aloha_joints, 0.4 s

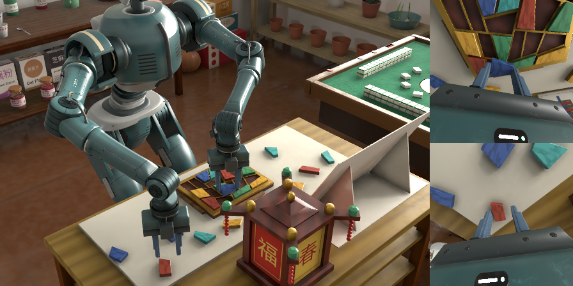R joints 91 49 -111 66 -81 71 -126, 547 -394 61, 0 0 -100, 63 78 0, 41. L joints 87 -10 -104 56 -85 77 31, 489 -100 71, 0 0 -100, 57 82 0, 45. Torso joints 345. Base. Camera 1298 -1035 991, -57 62 -53, 74 67 -1
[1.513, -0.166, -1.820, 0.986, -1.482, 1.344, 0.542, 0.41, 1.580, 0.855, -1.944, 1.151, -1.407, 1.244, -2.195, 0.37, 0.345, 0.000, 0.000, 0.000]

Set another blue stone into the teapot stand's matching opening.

[1.489, -0.236, -1.825, 0.879, -1.484, 1.338, 0.622, 0.36, 1.555, 0.851, -1.936, 1.082, -1.399, 1.229, -2.234, 0.37, 0.345, 0.000, 0.000, 0.000]
